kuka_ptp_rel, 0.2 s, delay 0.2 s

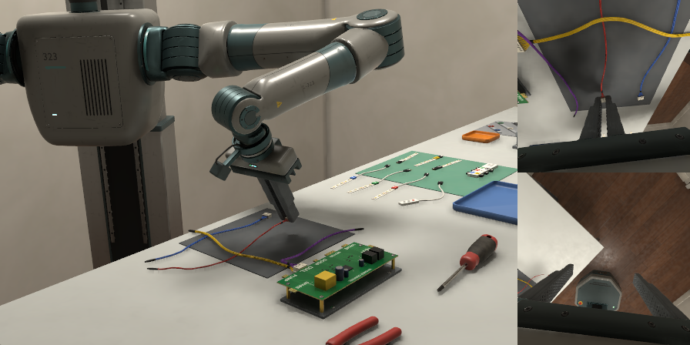R joints 114 6 -94 68 -67 97 -118, 650 30 294, 0 0 -100, 0 -100 0, 128. L joints 112 76 -125 127 96 -104 19, 324 487 45, -44 25 -86, -50 -86 1, 9. Torso joints 614. Camera 1460 634 473, -94 -17 -29, -16 99 -4

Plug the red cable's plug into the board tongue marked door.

L: PTP_REL {A1 -0.67, A2 -1.25, A3 0.25, A4 0.60, A5 -3.37, A6 -0.16, A7 -6.47}
L: GRIP(0.3)
